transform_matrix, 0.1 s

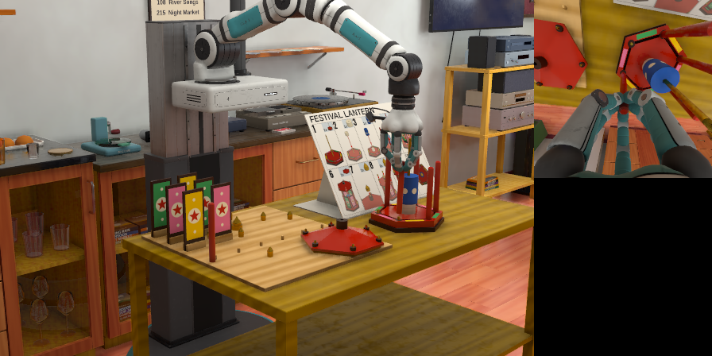R 753 59 178, 0 0 -100, 73 69 0, 10, tips 0 -9 146, 10 -3 146, 8 11 146, -9 12 146, -11 -4 146. Base. Camera 1925 -1450 605, -73 65 -24, 67 75 0
matrix: -0.687 0.727 0.003 0.753 0.727 0.687 -0.001 0.059 -0.003 0.001 -1.000 0.178; gripper: 0.010; thumb: 0.000 -0.009 0.146; index: 0.010 -0.003 0.146; middle: 0.008 0.011 0.146; ring: -0.009 0.012 0.146; little: -0.011 -0.004 0.146
base: 0.000 0.000 0.000

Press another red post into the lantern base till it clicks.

matrix: -0.681 0.732 0.017 0.752 0.733 0.681 0.002 0.058 -0.010 0.013 -1.000 0.173; thumb: 0.000 0.010 0.132; index: -0.016 0.006 0.124; middle: -0.009 -0.012 0.125; ring: 0.009 -0.011 0.125; little: 0.017 0.005 0.124
